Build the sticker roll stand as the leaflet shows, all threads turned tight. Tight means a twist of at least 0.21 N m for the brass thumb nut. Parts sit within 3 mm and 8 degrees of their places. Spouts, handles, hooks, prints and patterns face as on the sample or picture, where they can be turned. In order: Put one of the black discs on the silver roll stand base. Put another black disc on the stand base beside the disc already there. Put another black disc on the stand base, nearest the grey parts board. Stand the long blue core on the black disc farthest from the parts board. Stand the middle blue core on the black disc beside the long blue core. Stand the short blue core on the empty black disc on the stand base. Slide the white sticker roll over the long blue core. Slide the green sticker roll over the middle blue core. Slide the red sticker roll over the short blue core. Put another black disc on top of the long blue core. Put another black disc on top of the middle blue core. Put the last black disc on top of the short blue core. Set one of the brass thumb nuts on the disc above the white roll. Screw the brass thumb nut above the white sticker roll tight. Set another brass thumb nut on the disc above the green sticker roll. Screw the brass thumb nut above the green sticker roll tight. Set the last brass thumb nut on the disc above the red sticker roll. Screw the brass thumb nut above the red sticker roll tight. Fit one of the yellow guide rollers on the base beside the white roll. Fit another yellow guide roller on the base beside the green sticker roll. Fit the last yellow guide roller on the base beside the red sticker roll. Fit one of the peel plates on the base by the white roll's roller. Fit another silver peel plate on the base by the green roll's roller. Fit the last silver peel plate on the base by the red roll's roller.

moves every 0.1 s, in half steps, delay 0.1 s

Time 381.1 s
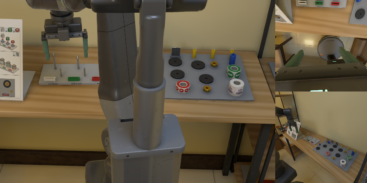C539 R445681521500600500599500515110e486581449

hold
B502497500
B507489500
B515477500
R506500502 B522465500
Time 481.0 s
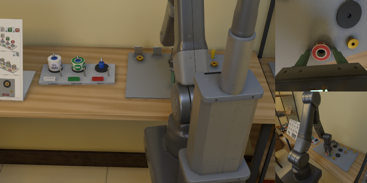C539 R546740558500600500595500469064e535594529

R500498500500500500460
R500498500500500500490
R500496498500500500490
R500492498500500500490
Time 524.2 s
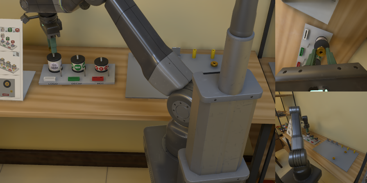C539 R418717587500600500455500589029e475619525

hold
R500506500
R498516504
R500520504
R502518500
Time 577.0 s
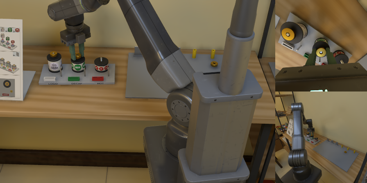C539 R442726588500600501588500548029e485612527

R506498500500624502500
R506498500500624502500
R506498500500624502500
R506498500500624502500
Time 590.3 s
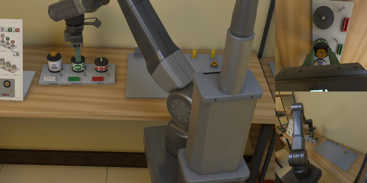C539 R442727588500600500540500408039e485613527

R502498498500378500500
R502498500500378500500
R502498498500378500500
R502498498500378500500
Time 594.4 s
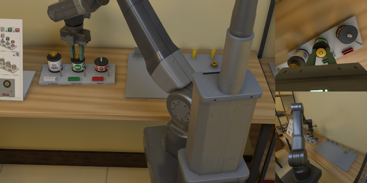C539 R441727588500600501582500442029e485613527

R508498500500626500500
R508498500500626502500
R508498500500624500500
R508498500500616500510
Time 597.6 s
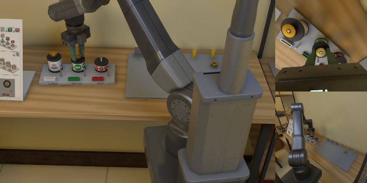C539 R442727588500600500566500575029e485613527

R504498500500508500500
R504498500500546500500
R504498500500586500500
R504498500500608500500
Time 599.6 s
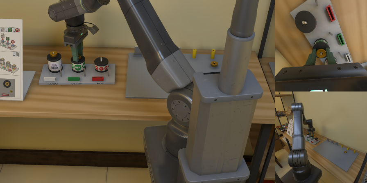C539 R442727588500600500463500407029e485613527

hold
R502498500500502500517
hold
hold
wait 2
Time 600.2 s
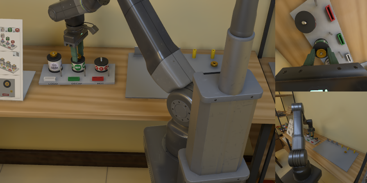C539 R442727588500600500462500407045e485613527

hold
R502494498
R502490498
R510478499500498500500
R524466499500492500500
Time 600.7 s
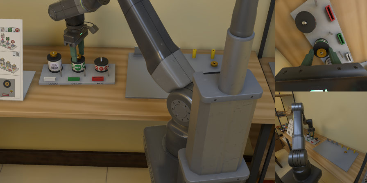C539 R442726588500600500462500407045e486612527

R552462503500480500500
R586470505500466500500
R612480507500454500500
R626490505500444500500
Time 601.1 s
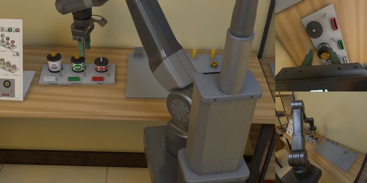C539 R455719589500600500480500402045e496604526

R630496508500436500500
R630498508500430500500
R630500506502426500500
R632498506502422498500
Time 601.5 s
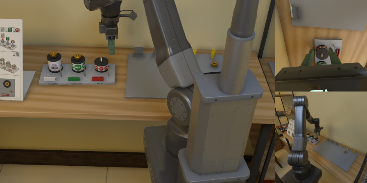C539 R482719591499600500527500404045e510598526

R632498506500418498500
R630500508500416498500
R630500508500416498500
R630498508500414498500
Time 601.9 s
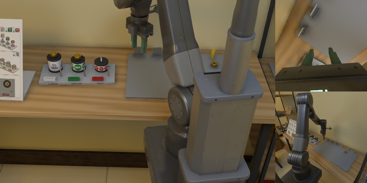C539 R510719593499600500577501436045e523595527

R630498508500416498500
R632498506502418500500
R632498506500420500500
R630498508500424498500
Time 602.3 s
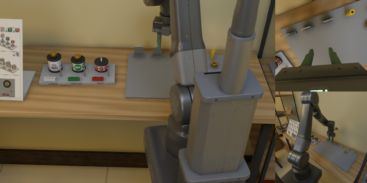C539 R538719595499600500600501491045e535594530

R628502508500430498500
R628504508502436498500
R626516507502444498500
R618536507500452498500
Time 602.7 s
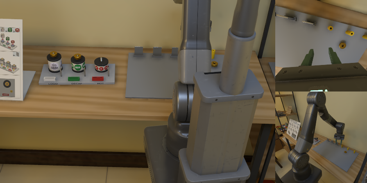C539 R565720597499600500592501540045e548597534

R594552506500466498500
R560562504500480498500
R528554502
R508536498
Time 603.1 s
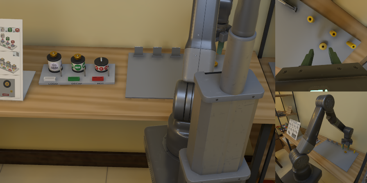C539 R583731598499600499581501558045e556604543

R500514498502500498500
R498502498
hold
R500498498500500500500
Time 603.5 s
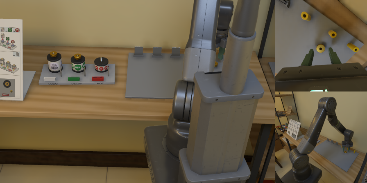C539 R583734598500600500581500559045e556605544

hold
hold
hold
R498500500
R494500500
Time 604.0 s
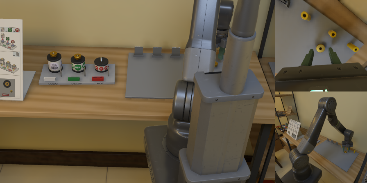C539 R583735598500600500581500559045e557605544

hold
hold
hold
R500512496
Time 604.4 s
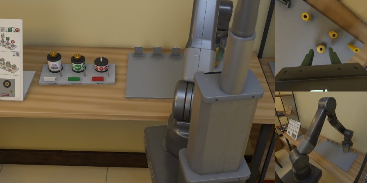C539 R583735598500600500581500559045e556605544

R500524496
R500528496
R500520498
R498510498
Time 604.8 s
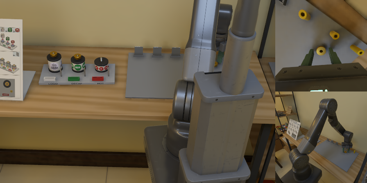C539 R583740598500600500581500559045e557608547

R498502498
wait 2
R500498498500500500460
R500498498500500500460
R498498498500500500460
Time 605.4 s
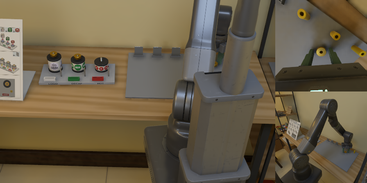C539 R583740598500600500581500559044e557608547

R498498498500500500467
hold
hold
R500496498
R500492498
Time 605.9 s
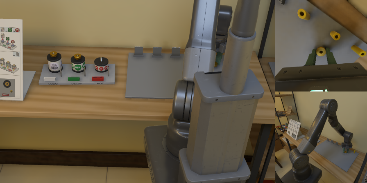C539 R583740597500600500581500559029e557608547

R498476498
R498452498
R488434497500496500500
R472430496500490500500
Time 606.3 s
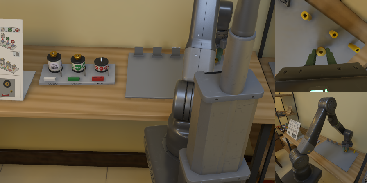C539 R582732597500600500580500559029e556603542

R444440495500482500500
R412458493500472500500
R388478491500464500500
R378490491500460500500
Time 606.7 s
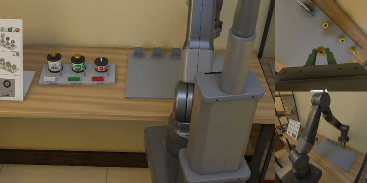C539 R565722596500600500568500574029e546597535

R376496489500458500500
R376498489500454500500
R376500489500450502500
R376500491500450502500
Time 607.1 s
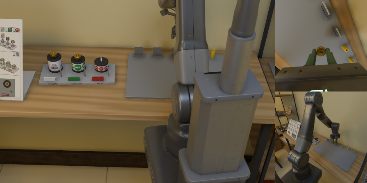C539 R539722594501600500539500592029e533596531

R376498489500450502500
R376498489500448500500
R376500491502450500500
R376500491500452502500
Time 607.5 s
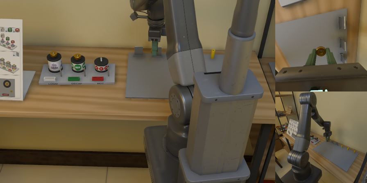C539 R513722593501600500503500600029e521596529

R378500489500452502500
R378498491500456502500
R380498491500460502500
R382498491500464502500
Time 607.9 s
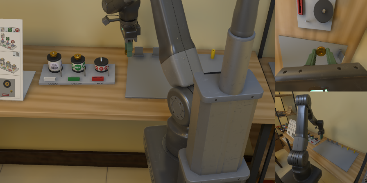C539 R486722591501600500471500596029e509599527

R392500490500472500500
R412500491500480500500
R440498494500488502500
R468498496
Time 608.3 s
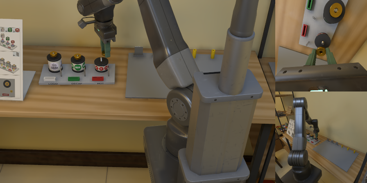C539 R467723589501600500455500590029e499603527

R488498497
R498498498
hold
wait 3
R506498498
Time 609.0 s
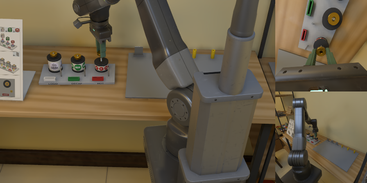C539 R465723589500600500455500589029e498604526

hold
hold
hold
R500508500502498500500
R500516502
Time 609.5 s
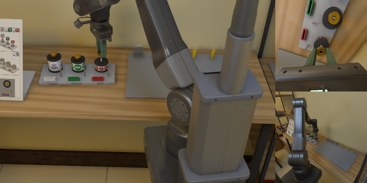C539 R466723589500600500455500589029e498604527

R500520500
R500518500
R502516498
R502514498
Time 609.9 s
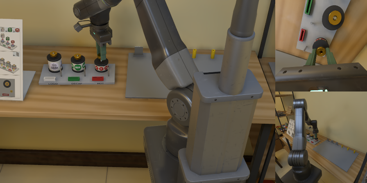C539 R465727589500600501455500589029e497606528

hold
hold
R502502500500546500500
R502502500500592500500
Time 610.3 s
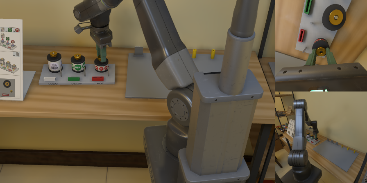C539 R466728589500600501457499590029e496606529

R502502500500612500500
R500502500500614502500
R500502502500614502500
R500502502500614502500
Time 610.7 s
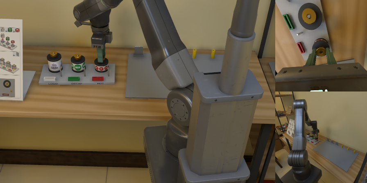C539 R466728589500600501535499594029e496606529

R502502502500614500500
R502502502500614500500
R502502504502614502500
R502502504502614502500
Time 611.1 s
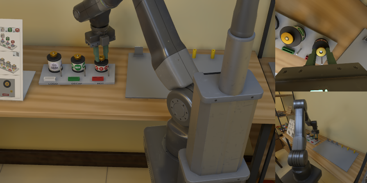C539 R465728589500600500593500538029e496606529

R504502504502614500500
R504502504500616500500
R504502504500616500500
R506502504502614500500
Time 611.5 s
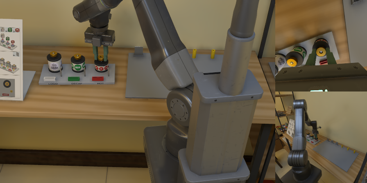C539 R465728589500600500590500457029e496606529

R506502504502614500500
R506502502500614500500
R506502502500614500500
R508502502502614500500
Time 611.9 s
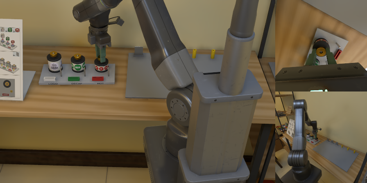C539 R465728589500600500530500405029e496606529

R508502502500616500500
R508502500500608500510
R508502500500568498500
R508502500500526498500
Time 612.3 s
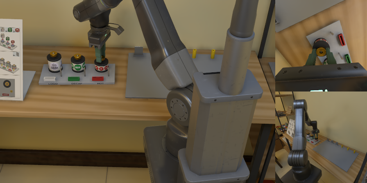C539 R465728589499600501455500411029e496606529

hold
R502498498500492500500
R500498496500450500500
R500498498500406500500
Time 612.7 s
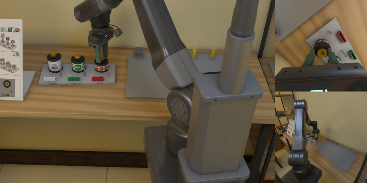C539 R466729590500600500456500410039e496607529

R502498498502384500500
R502498498502378500500
R502496498500378500500
R502496500500378498500
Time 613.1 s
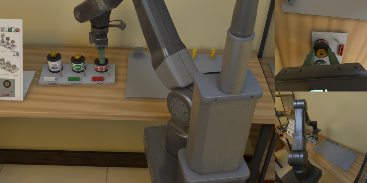C539 R466729589500600501538501407039e496606529

R502498500500378498500
R502500498500378500500
R502498498500378500500
R502498498500376500500
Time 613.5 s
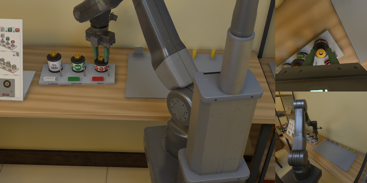C539 R466729589500600501596500471039e496606529

R500498498500376498500
R502498500500378498500
R502498498500378500500
R502498498500378500500
